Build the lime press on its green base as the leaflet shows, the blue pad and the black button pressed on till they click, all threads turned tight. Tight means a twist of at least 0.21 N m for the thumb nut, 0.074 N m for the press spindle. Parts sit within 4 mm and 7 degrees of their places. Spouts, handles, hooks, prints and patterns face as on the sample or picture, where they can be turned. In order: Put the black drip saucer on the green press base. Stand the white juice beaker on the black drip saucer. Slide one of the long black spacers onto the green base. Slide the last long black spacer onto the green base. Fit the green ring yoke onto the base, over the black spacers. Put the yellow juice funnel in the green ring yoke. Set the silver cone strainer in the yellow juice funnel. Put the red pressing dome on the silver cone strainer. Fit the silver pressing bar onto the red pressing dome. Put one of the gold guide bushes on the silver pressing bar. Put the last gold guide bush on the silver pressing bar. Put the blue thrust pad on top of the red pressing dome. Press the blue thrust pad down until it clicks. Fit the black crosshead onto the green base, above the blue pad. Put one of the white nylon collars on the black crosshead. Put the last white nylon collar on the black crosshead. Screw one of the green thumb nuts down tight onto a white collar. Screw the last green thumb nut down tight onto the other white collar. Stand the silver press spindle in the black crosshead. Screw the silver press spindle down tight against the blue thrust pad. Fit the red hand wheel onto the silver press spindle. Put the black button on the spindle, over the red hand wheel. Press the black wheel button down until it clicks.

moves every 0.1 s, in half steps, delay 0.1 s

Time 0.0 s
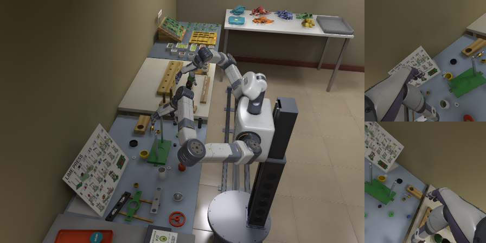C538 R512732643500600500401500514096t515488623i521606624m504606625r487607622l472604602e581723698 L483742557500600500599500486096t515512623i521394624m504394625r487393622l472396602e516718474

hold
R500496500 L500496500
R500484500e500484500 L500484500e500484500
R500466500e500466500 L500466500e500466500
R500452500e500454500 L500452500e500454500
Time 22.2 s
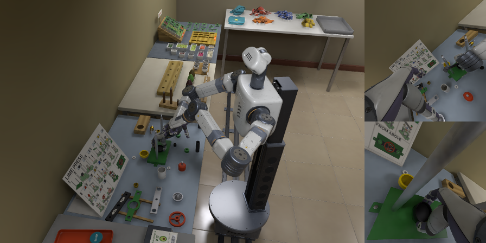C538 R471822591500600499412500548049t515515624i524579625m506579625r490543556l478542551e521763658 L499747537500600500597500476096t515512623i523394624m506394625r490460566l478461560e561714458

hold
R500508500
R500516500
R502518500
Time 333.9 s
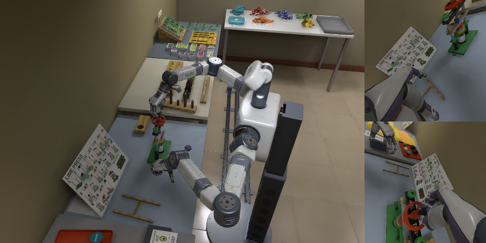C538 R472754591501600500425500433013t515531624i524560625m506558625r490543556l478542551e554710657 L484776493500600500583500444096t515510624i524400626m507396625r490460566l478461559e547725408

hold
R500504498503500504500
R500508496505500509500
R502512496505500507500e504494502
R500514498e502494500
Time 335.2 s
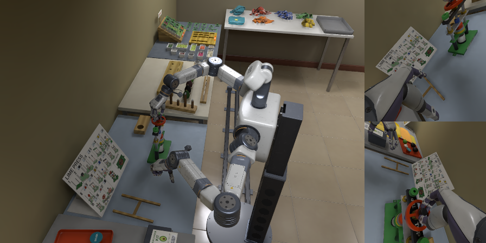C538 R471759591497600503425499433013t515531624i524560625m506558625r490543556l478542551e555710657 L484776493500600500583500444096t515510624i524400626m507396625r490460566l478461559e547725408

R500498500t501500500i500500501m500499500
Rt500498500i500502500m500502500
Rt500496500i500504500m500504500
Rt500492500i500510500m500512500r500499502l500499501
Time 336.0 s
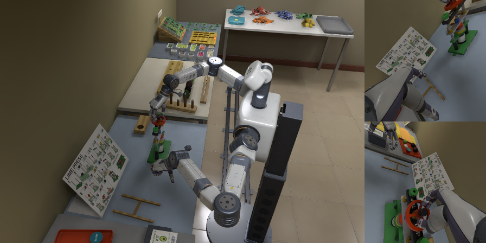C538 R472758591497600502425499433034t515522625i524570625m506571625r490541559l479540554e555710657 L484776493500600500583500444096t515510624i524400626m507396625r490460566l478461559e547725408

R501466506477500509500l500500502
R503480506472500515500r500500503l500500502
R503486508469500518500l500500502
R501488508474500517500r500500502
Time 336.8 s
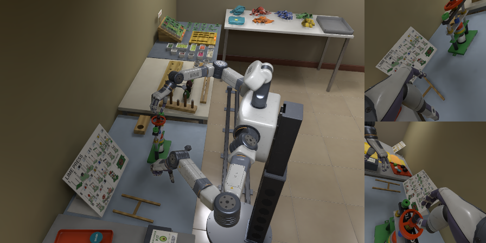C538 R471749592482594472428468438033t515522625i524571625m506571625r490541566l478539559e565720666 L484776493500600500583500444096t515510624i524400626m507396625r490460566l478461559e547725408

hold
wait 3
R500498500
hold
hold
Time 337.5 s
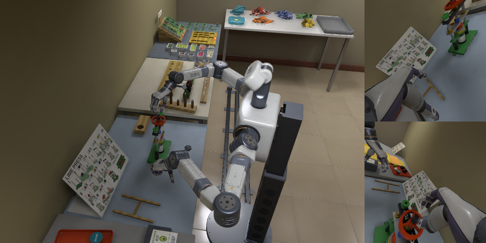C538 R471749592481594472428467438033t515522625i524571625m506571625r490540566l479539560e565720666 L484776493500600500583500444096t515510624i524400626m507396625r490460566l478461559e547725408

hold
Rt504502500i500504501
Rt527514498i502524500m501513503r500499505l500499501
Rt547535486i502547492m500540502r498509534l499500516
Rt547553469i502556480m499560492r494551554l492520539
Rt522562457i501547474m498561479r493595532l482563537
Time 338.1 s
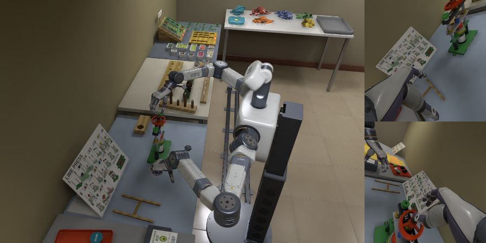C538 R471749592481594472428467438041t542535623i526595625m506587629r490539576l479538563e565720666 L484776493500600500583500444096t515510624i524400626m507396625r490460566l478461559e547725408

Rt495552460r495589502l481577513
Rt485530477i500511489r498552482l487562487
Rt491510493i499499500m500503497l496527484
Rt497494506i493478518m499480512r500495504
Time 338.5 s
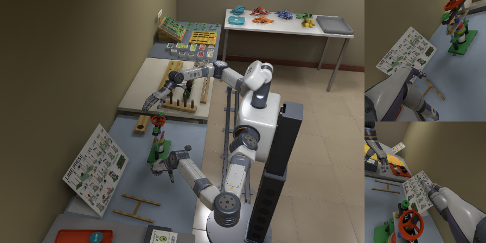C538 R471749592481594472428467438028t562601575i527641600m505647609r483635607l460613595e565720666 L484776493500600500583500444096t515510624i524400626m507396625r490460566l478461559e547725408

Rt494479513i490444529m499433515r502457516l502482511
Rt483465513i493419522m501404483r505414497l511439511
Rt471456503i497430507m502423455r506415460l517422482
Rt472462494i500460497m503463456r505448451l514442460
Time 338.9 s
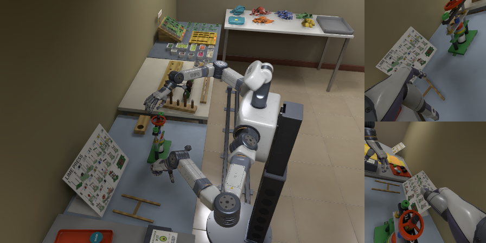C538 R471749592481594472428467438000t551584587i517590628m503580622r485591620l463596602e565720666 L484776493500600500583500444096t515510624i524400626m507396625r490460566l478461559e547725408

Rt481474495l509478465
Rt491489497i501496499m500498493r501498490l504498485
Rt497497498i501496499m500500495r501500494l501500495
R500508500t498498499i500498500r500501495l500500496
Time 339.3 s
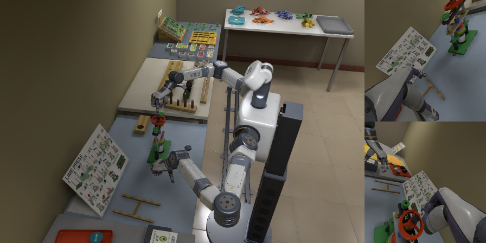C538 R471749592481594472428467438000t524546583i517550625m506543578r490540571l477538564e565720666 L484776493500600500583500444096t515510624i524400626m507396625r490460566l478461559e547725408

R500520500t498498499i500498499e500502500
R502528500t499499499
R500528500t499500499
R500522500
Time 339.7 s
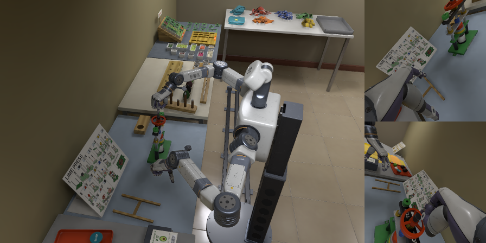C538 R471752592481594472428467438000t522544581i517546624m506544574r490540567l477538560e565721666 L484776493500600500583500444096t515510624i524400626m507396625r490460566l478461559e547725408

hold
Ri500502501
hold
hold
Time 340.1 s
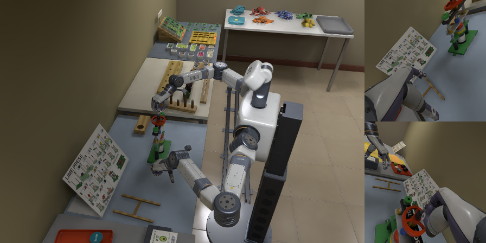C538 R471755592481594472428467438000t522544581i518546624m506544574r490541566l477538560e565722666 L484777493500600500583500444096t515510624i524400626m507396625r490460566l478461559e547725408

R500504500
R500508500
R500514500
R500514500
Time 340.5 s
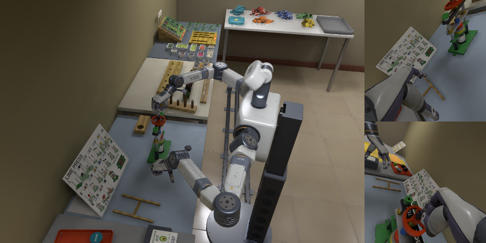C538 R471755592481594472428467438000t522544581i518548624m506544574r490541566l477538560e565723666 L484776493500600500583500444096t515510624i524400626m507396625r490460566l478461559e547725408

R500518500500498500500
R500522500
R500526500i499500500
R500532500i499499500
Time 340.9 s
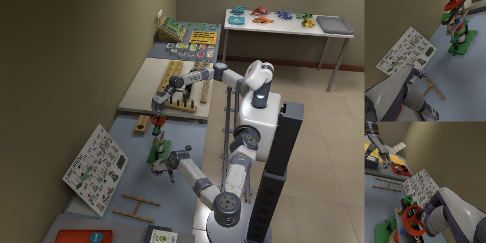C538 R471756592480594471429466438000t522544581i517548625m506544574r490541566l477538560e565724666 L484776493500600500583500444096t515510624i524400626m507396625r490460566l478461559e547725408

R500538500
R498544500
R498550500
R498554500503500494500
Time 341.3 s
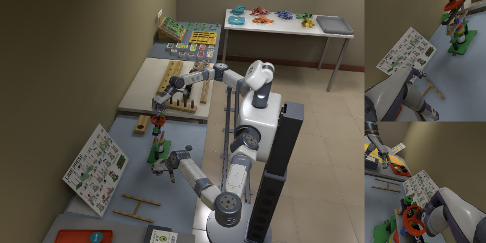C538 R472756592479593470430464439000t522544581i517549625m506544574r490541566l477538560e566725666 L485776493500600500583500444096t515510624i524400626m507396625r490460566l478461559e547725408

R498556500i500498499
R498558500i500497499
R496560500
Ri500498499
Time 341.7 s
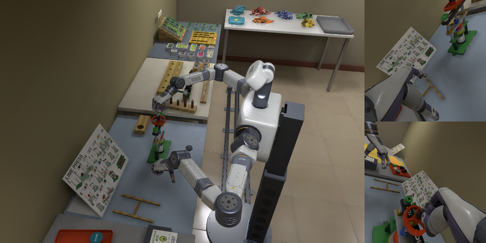C538 R472756592477592469430463439000t522544581i517550625m506544574r490541566l477538560e566725667 L485776493500600500583501444096t515510624i524400626m507396625r490460566l478461559e547725408

Ri500496499
hold
hold
R494530497505498489500
R494498497508498487500i501496499
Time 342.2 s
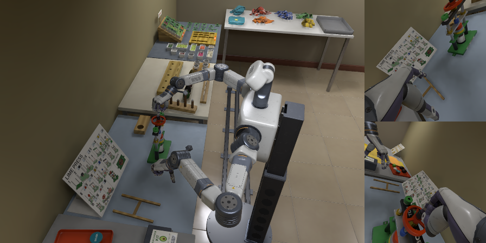C538 R472756592477593469430463439000t522544581i517549625m506544574r490541566l477538560e566726667 L485776493500600500583501444096t515510624i524400626m507396625r490460566l478461559e547725408

R498456502506498487500i501495498
R511422511505500491500i501496499e500452500
R544424534i499500500e534458520
R574456554i500501500e568478539
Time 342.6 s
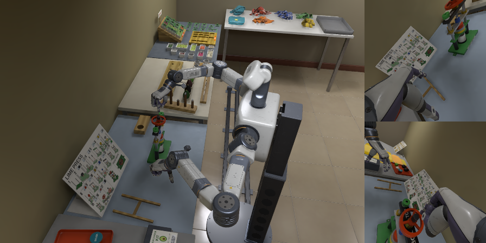C538 R473746593485595473428471437000t522544580i518545623m506544574r490541566l477538560e565720666 L483776493500600500583500444096t515510624i524400626m507396625r490460566l478461559e547725408

R586480569i499503501
R584484571
R584488569
R583486565
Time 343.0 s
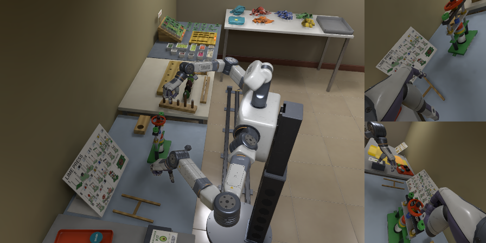C538 R490741607485595473428471437000t522544580i517548625m506544574r490541566l477538560e582718674 L484776493500600500583500444096t515510624i524400626m507396625r490460566l478461559e547725408

R574488556
R557492543
R529496526
R507500509
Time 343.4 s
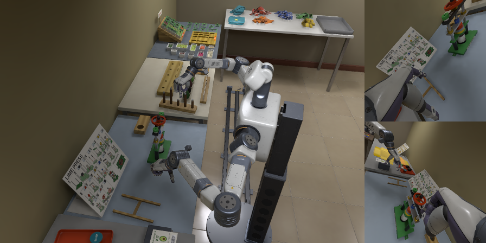C538 R505739618485595473428471437000t522544580i517548625m506544574r490541566l477538560e599719679 L484776493500600500583500444096t515510624i524400626m507396625r490460566l478461559e547725408

hold
R498502498500500498500
hold
hold
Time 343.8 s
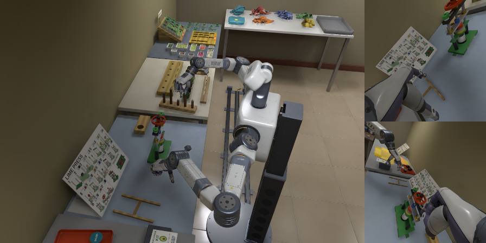C538 R505739618486595473427472437000t522544580i517548625m506544574r490541566l477538560e601719679 L484776493500600500583500444096t515510624i524400626m507396625r490460566l478461559e547725408

hold
R500500500t499500508i499508502m500500504
Rt497492529i499527504m499501520r500498513l501499505
Rt495467542i502545502m498522542r499509538l501501526
Rt495449534i503543499m498555545r498545553l497525546
